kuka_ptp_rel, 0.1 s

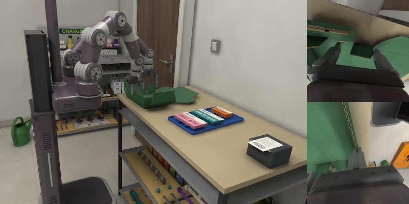R joints -24 14 33 100 25 28 -90, 384 6 66, 1 22 -98, -100 -6 -2, 3. L joints -6 43 15 75 9 46 -87, 549 113 58, 3 -12 -99, 100 5 2, 94. Torso joints 689. Base. Camera -222 -1365 544, 45 83 -34, 88 -47 4

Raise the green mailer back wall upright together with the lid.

R: GRIP(0.0)
L: PTP_REL {A1 -0.45, A2 -1.90, A3 0.36, A4 1.74, A5 -0.83, A6 -0.36, A7 1.00}
L: GRIP(93.9)
